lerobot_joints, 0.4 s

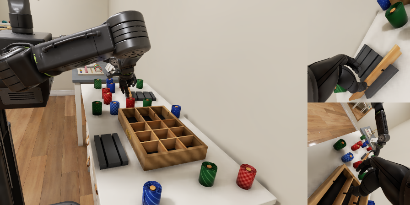R joints 116 28 -117 119 90 -29 -2, 428 36 177, 26 0 -96, -1 100 0, 42, tips 12 12 105, 20 67 105, 5 67 105, -8 34 56, -18 33 50. L joints 86 75 -99 97 60 -46 21, 554 436 90, 4 25 -97, -99 17 0, 32, tips 13 -17 104, 20 -61 105, 5 -61 105, -8 -33 55, -18 -33 50. Torso joints 722. Base. Camera 204 -827 488, 36 86 -36, 93 -36 9
{"right_j1.pos": 116.2, "right_j2.pos": 27.7, "right_j3.pos": -116.6, "right_j4.pos": 119.0, "right_j5.pos": 89.5, "right_j6.pos": -29.3, "right_j7.pos": -2.2, "right_grip.pos": 52, "right_thumb_x.pos": 12.5, "right_thumb_y.pos": 12.2, "right_thumb_z.pos": 104.6, "right_index_x.pos": 20.1, "right_index_y.pos": 67.0, "right_index_z.pos": 105.1, "right_middle_x.pos": 4.8, "right_middle_y.pos": 66.7, "right_middle_z.pos": 104.9, "right_ring_x.pos": -8.0, "right_ring_y.pos": 34.2, "right_ring_z.pos": 55.7, "right_little_x.pos": -18.0, "right_little_y.pos": 33.0, "right_little_z.pos": 50.3, "left_j1.pos": 86.2, "left_j2.pos": 75.0, "left_j3.pos": -99.1, "left_j4.pos": 96.8, "left_j5.pos": 60.4, "left_j6.pos": -45.6, "left_j7.pos": 21.0, "left_grip.pos": 39, "left_thumb_x.pos": 12.7, "left_thumb_y.pos": -17.0, "left_thumb_z.pos": 104.1, "left_index_x.pos": 20.2, "left_index_y.pos": -61.4, "left_index_z.pos": 105.1, "left_middle_x.pos": 5.1, "left_middle_y.pos": -61.4, "left_middle_z.pos": 104.9, "left_ring_x.pos": -8.5, "left_ring_y.pos": -33.4, "left_ring_z.pos": 55.4, "left_little_x.pos": -17.9, "left_little_y.pos": -32.8, "left_little_z.pos": 49.7, "t1.pos": 721.8, "forward.pos": 0.0, "left.pos": 0.0, "turn_left.pos": 0.0}

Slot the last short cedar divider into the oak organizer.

{"right_j1.pos": 116.3, "right_j2.pos": 27.3, "right_j3.pos": -116.3, "right_j4.pos": 118.9, "right_j5.pos": 89.5, "right_j6.pos": -29.5, "right_j7.pos": -1.8, "right_grip.pos": 52, "right_thumb_x.pos": 12.6, "right_thumb_y.pos": 12.2, "right_thumb_z.pos": 104.7, "right_index_x.pos": 20.1, "right_index_y.pos": 67.0, "right_index_z.pos": 105.1, "right_middle_x.pos": 4.8, "right_middle_y.pos": 66.6, "right_middle_z.pos": 105.0, "right_ring_x.pos": -8.1, "right_ring_y.pos": 34.2, "right_ring_z.pos": 55.0, "right_little_x.pos": -17.7, "right_little_y.pos": 33.0, "right_little_z.pos": 49.6, "left_j1.pos": 85.0, "left_j2.pos": 74.8, "left_j3.pos": -99.3, "left_j4.pos": 96.6, "left_j5.pos": 57.8, "left_j6.pos": -44.8, "left_j7.pos": 23.8, "left_grip.pos": 39, "left_thumb_x.pos": 13.0, "left_thumb_y.pos": -17.1, "left_thumb_z.pos": 103.9, "left_index_x.pos": 20.1, "left_index_y.pos": -61.0, "left_index_z.pos": 104.9, "left_middle_x.pos": 5.6, "left_middle_y.pos": -61.4, "left_middle_z.pos": 104.7, "left_ring_x.pos": -8.6, "left_ring_y.pos": -33.5, "left_ring_z.pos": 54.9, "left_little_x.pos": -17.5, "left_little_y.pos": -32.5, "left_little_z.pos": 49.2, "t1.pos": 721.8, "forward.pos": 0.1, "left.pos": 0.1, "turn_left.pos": 0.0}
